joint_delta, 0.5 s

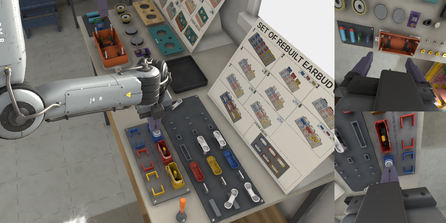R joints -18 18 -14 97 -39 -70 146, 266 -218 813, 0 0 -100, -100 0 0, 5. L joints -33 -1 2 126 11 -93 -13, 240 270 945, 0 0 -100, 0 -100 0, 94. Torso joints 626. Base. Camera 87 -785 1552, 24 61 -75, 93 -36 0

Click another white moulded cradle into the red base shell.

R549459610462394473479524 B500500500
